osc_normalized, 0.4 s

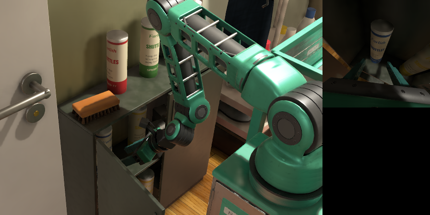R 239 -620 99, 22 -67 -71, -95 -31 0, 80. Camera 1024 193 1195, -61 -51 -61, -68 73 7

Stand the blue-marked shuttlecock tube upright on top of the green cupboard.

[0.093, -0.270, 0.001, -0.001, 0.001, -0.029, -0.25]
